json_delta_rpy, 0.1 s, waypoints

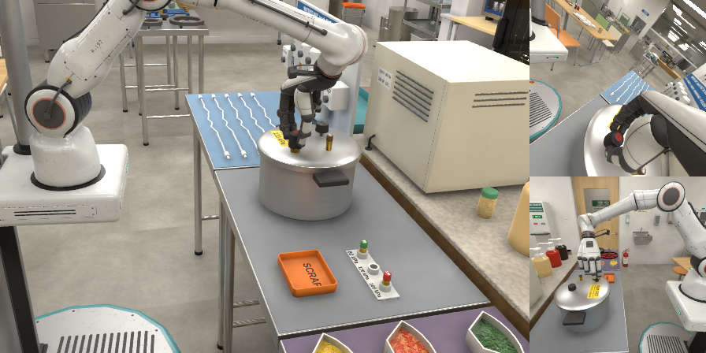R 617 10 222, 0 0 -100, -30 95 0, 31, tips 22 37 177, 34 88 179, 9 90 178, -14 57 94, -30 55 84. Base. Camera 333 -1186 735, 15 87 -46, 99 -15 5

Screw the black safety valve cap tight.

{"arm": {"position": {"x": 0.3, "y": -0.7, "z": -0.3}, "grip": 0.09, "thumb": {"thumb_x": 1.0, "thumb_y": 17.5, "thumb_z": -4.1}, "index": {"index_x": -1.0, "index_y": -7.0, "index_z": -3.0}, "middle": {"middle_x": -1.0, "middle_y": -8.5, "middle_z": -3.7}, "ring": {"ring_x": 0.0, "ring_y": 0.0, "ring_z": -4.2}, "little": {"little_x": 1.0, "little_y": 0.5, "little_z": -4.1}}}
